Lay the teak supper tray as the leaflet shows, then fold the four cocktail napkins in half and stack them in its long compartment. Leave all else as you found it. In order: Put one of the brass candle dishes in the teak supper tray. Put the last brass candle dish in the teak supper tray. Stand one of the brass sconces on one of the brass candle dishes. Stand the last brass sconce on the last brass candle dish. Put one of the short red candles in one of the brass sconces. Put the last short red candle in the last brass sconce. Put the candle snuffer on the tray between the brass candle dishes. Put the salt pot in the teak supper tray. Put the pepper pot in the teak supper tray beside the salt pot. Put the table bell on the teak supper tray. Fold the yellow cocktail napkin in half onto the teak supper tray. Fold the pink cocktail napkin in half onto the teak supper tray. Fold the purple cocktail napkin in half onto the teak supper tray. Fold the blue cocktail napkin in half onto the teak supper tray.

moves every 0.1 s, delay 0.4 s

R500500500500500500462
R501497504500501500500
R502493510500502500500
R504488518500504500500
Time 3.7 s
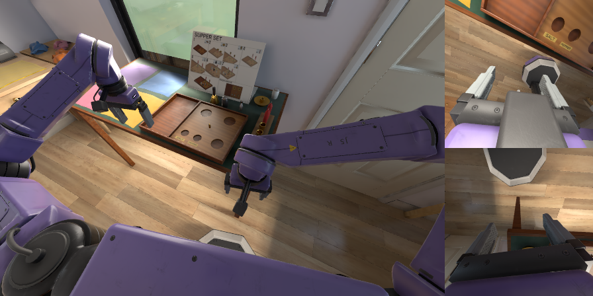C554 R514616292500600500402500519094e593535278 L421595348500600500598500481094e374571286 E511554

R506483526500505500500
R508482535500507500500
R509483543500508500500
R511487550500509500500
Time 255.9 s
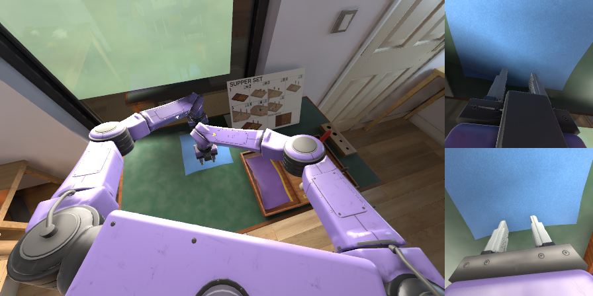C558 R479667336500600500596500528047e550587300 L467667380500600500404501473047e415592316 E510558

R500508500
hold
hold
hold
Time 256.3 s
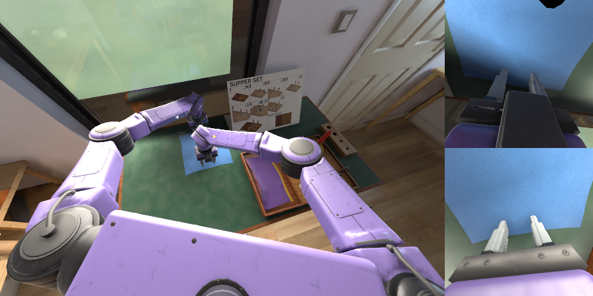C558 R479671336500600499596500528047e549589299 L467667380500600501404501473047e415592316 E510558

R500503500500500500497
hold
R500503500500500500497
hold
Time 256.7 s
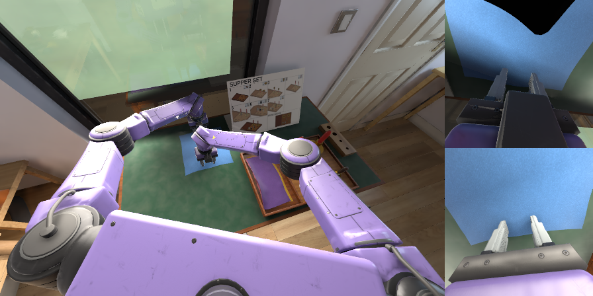C558 R479672337500600500596500528047e549589299 L467667380500600501404501473047e415592317 E510558

R501503500500500500497
hold
R501503500500500500497
hold
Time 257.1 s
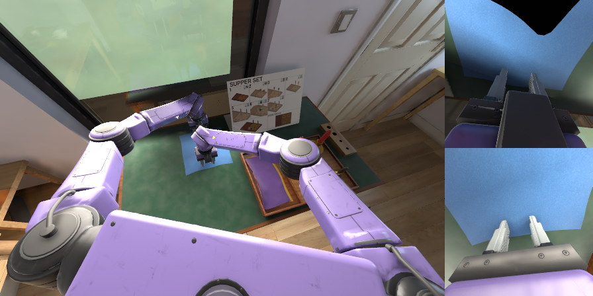C558 R479672337500600500596500528043e549589299 L467667380500600501404501473047e415592317 E510558

R500503500500500500497
hold
R500503500500500500497
hold
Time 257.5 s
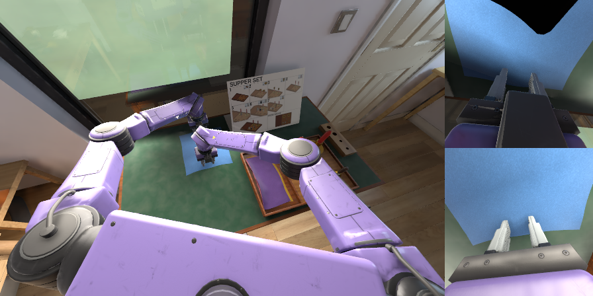C558 R479672337500600500596500528039e549589299 L467667380500600501404501473047e415592317 E510558

R501503500500500500497
hold
R501503500500500500497
hold
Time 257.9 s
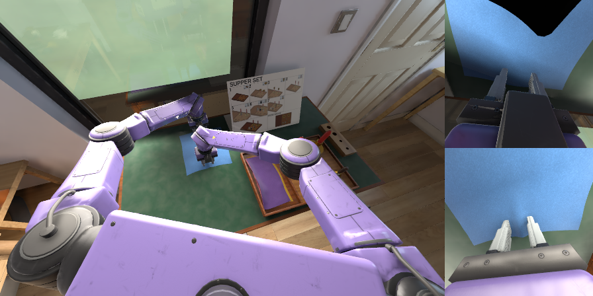C558 R479672337500600500596500528035e549589299 L467667380500600501404501473047e415592317 E510558

R500503500500500500497
hold
R500503500500500500497
hold
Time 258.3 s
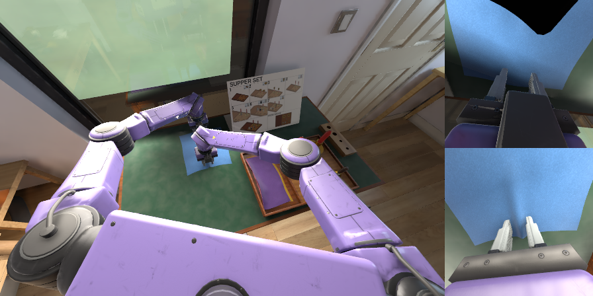C558 R479672337500600500596500528031e549589299 L467667380500600501404501473047e415592317 E510558

R501503500500500500497
hold
R501503500500500500497
hold
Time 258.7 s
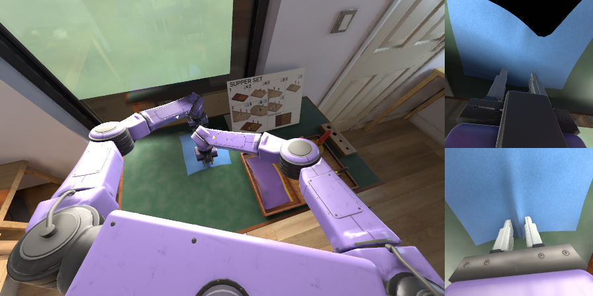C558 R479672337500600500596500528026e548589299 L467667380500600501404501473047e415592317 E510558

R500503500500500500497
hold
R500503500500500500497
hold
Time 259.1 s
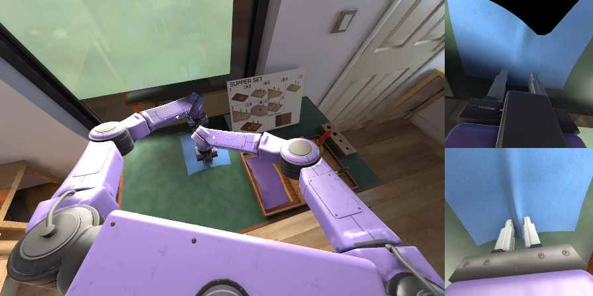C558 R479672337500600500596500528022e549589299 L467667380500600501404501473047e415592317 E510558

R501503500500500500497
hold
R501503500500500500497
hold
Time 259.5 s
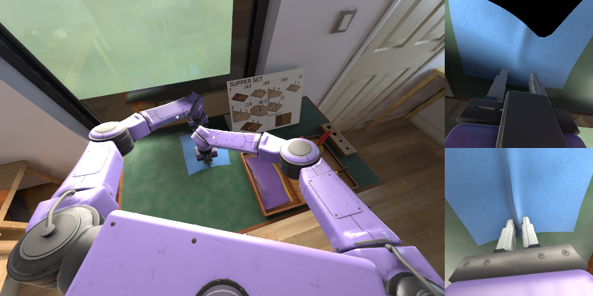C558 R479672337500600500596500528018e548589299 L467667380500600501404501473047e415592317 E510558

R500503500500500500497
hold
R500503500500500500497
hold
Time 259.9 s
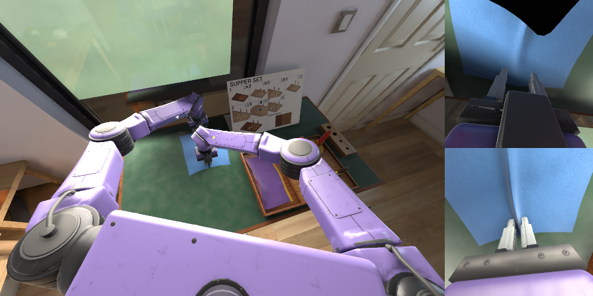C558 R479672337500600500596500528014e549589299 L467667380500600501404501473047e415592317 E510558

R501503500500500500497
hold
R500503500500500500497
hold
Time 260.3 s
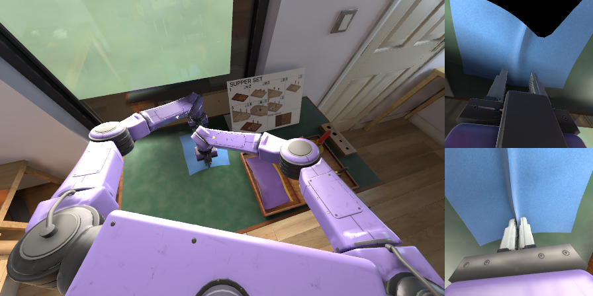C558 R479672337500600500596500528010e548589299 L467667380500600501404501473047e415592317 E510558

hold
R500503500
hold
R500503500500500500507
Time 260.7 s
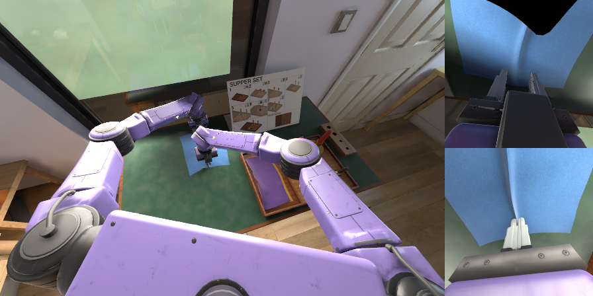C558 R479672337500600500596500528002e549589299 L467667380500600501404501473047e415592317 E510558

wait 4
L500504501e502505499
L500508501
L500511501499500501500
L500513500
L501512500
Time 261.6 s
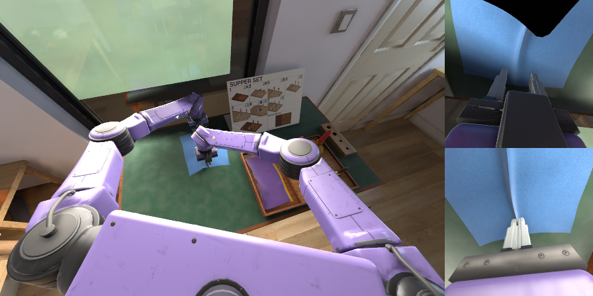C558 R479672337500600500596500528002e548589299 L467667380500600501404501473047e415592317 E510558

L500511501
L500508501
hold
hold
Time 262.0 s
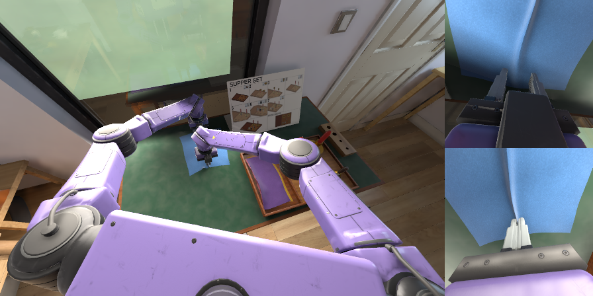C558 R479672337500600500596500528002e548589299 L467670380500600500404500473047e417594316 E510558

hold
L500503500500500500497
hold
L500503500500500500497
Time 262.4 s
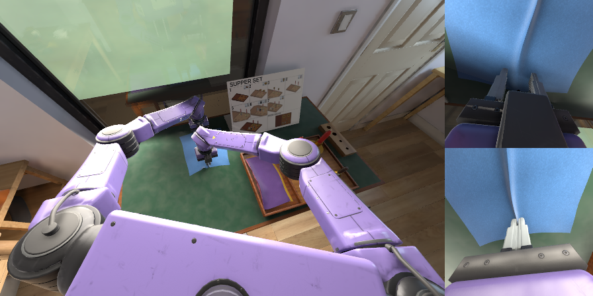C558 R479672337500600500596500528002e548590299 L467672380500600500404500473047e418595317 E510558

hold
L500503500499500500497
hold
L500503500499500500497
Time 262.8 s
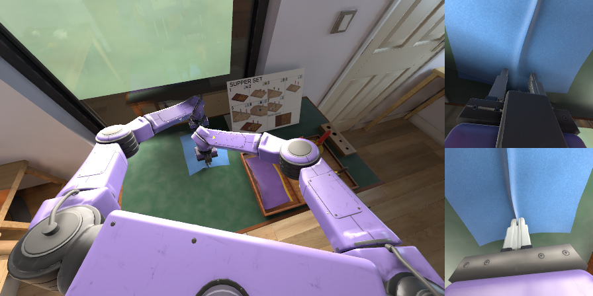C558 R479672337500600500596500528002e548590299 L467672380500600500404500473045e417595317 E510558

hold
L499503500500500500497
hold
L499503500500500500497
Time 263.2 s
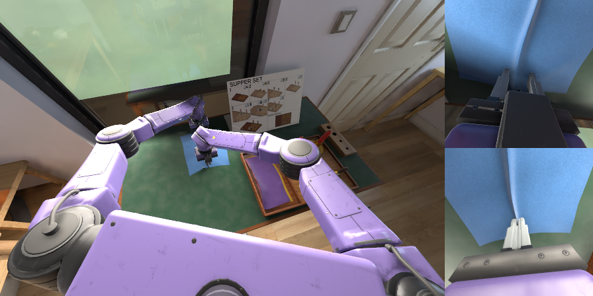C558 R479672337500600500596500528002e548590299 L467672381500600500404500473040e418595317 E510558

hold
L500503500500500500497
hold
L500503500499500500497
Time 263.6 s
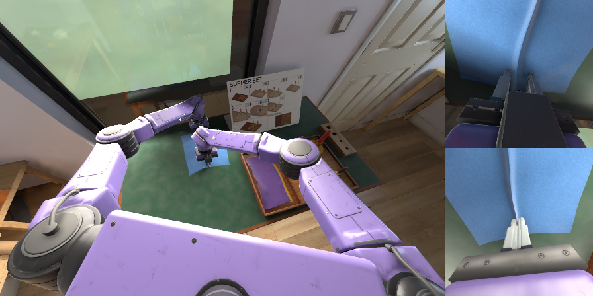C558 R479672337500600500596500528002e548590299 L467672380500600500404500473035e417595317 E510558

hold
L500503500499500500497
hold
L500503500500500500497
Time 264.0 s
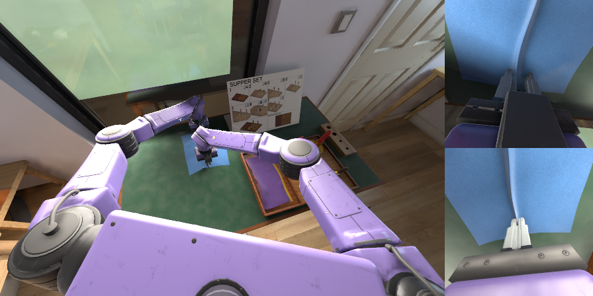C558 R479672337500600500596500528002e548590299 L467672380500600500404500473031e417595317 E510558

hold
L499503500500500500497
hold
L499503500500500500497
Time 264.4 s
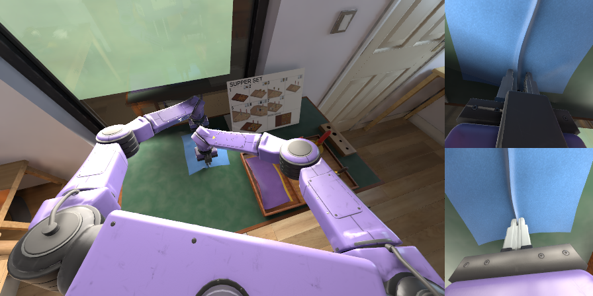C558 R479672337500600500596500528002e548590299 L467672380500600500404500473026e418595317 E510558

hold
L500503500499500500497
hold
L500503500499500500497
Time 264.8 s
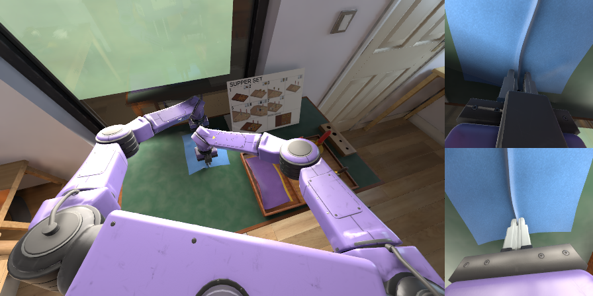C558 R479672337500600500596500528002e548590299 L467672380500600500404500473021e417595317 E510558

hold
L500503500500500500497
hold
L500503500500500500497
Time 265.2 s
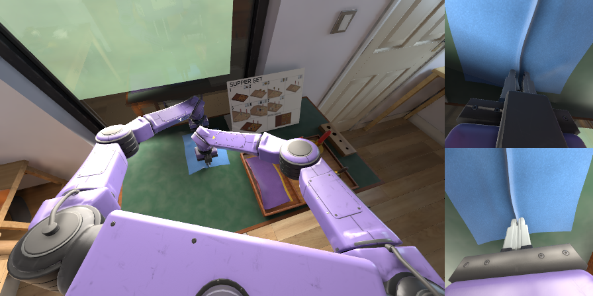C558 R479672337500600500596500528002e548590299 L467672381500600500404500473017e418595317 E510558

hold
L499503500500500500497
hold
L499503500
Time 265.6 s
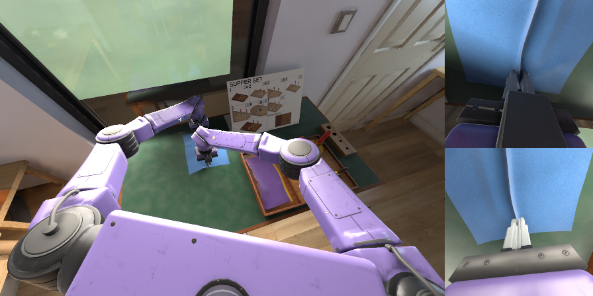C558 R479672337500600500596500528002e548590299 L467672380500600500404500473012e418595317 E510558

hold
hold
hold
R500500500500500500504 L499500500499499500497
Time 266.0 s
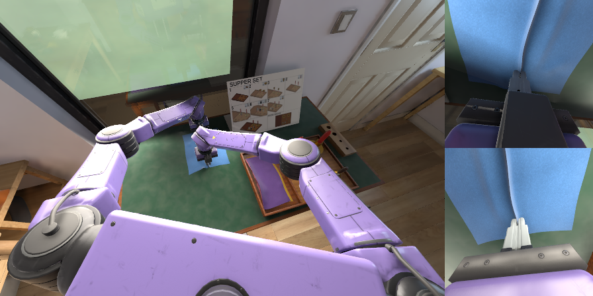C558 R479672337500600500596500528002e548590299 L467672381500600500404500473003e417595317 E510558

R500497500 L499497500
R500492500 L499492500
R500487500 L500487500500500500504
R500482500 L500482500
R500480500 L500479499
R500477500 L500477500
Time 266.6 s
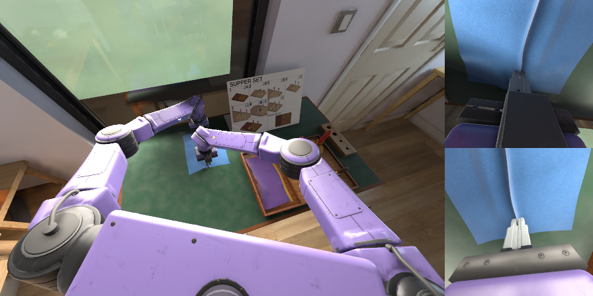C558 R479672336500600500596500528002e549589299 L467672380500600500404500472002e417595316 E510558

R500475500 L500475500
R500472500 L500473500
R500471500 L500472499
R501471500 L500471499
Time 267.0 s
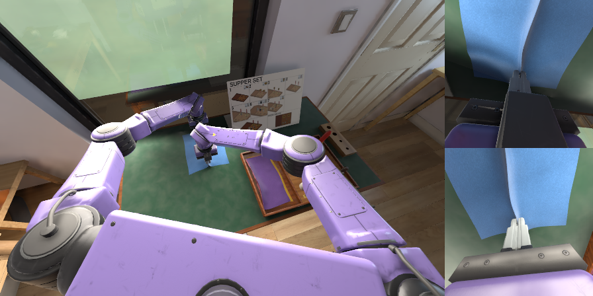C558 R479667337500600500596500528002e550587300 L467666380500600500404500472002e416593317 E510558

R501471500499500500500 L500471499
R500471500 L500471500
R500471500 L500471500
R500471500 L500470500
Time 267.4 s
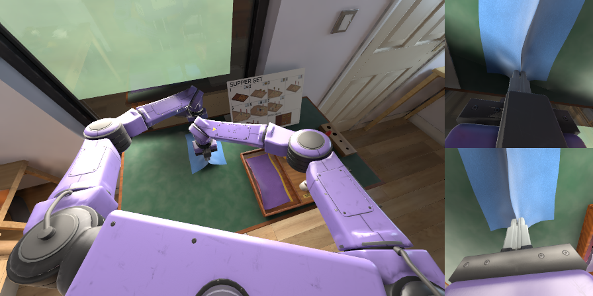C558 R479658337500600500596500528002e552582301 L467658380500600500404500472002e414589317 E510558

R500471499 L500471500
R500471499 L501471500
R500471500 L501472500
R501473500 L500473500
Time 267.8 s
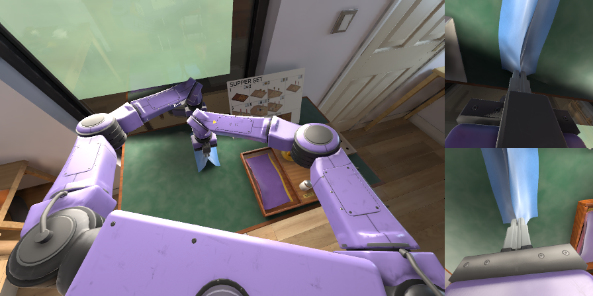C558 R479649337500600499596500528002e553577301 L467649380500600500404500472002e412584317 E510558

R501475500 L500475500
R500478500 L500478500e499494500
R500482500 L500482499e499496500
R500488500 L500487500e500498500
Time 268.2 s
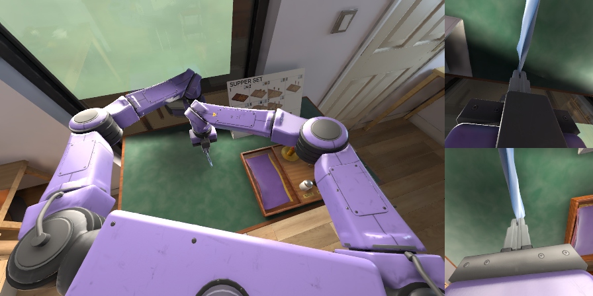C558 R479640337500600499596500528002e554572302 L467641380500600500404500472002e411580317 E510558

Le500499500
R500497500 L500497500
hold
hold
